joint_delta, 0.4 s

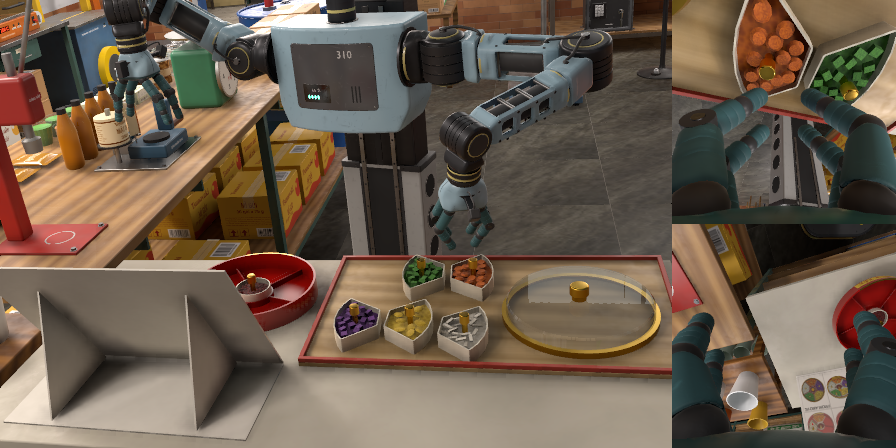R joints 4 118 18 120 -55 93 125, 350 -319 331, 0 0 -100, 0 100 0, 112, tips 19 -66 131, 19 66 131, -19 66 131, -19 -66 131. L joints 84 94 -97 127 -83 84 -26, 295 334 103, -21 -16 -97, 53 -84 2, 26, tips 19 21 131, 19 -21 131, -19 -21 131, -19 21 131. Torso joints 714. Base. Camera 1523 803 751, -78 -47 -42, -46 88 -12

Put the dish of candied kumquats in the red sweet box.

R500500500501500500500500 L473515482481480474489501t500500500i500500499m500500500r500500500 B500500500
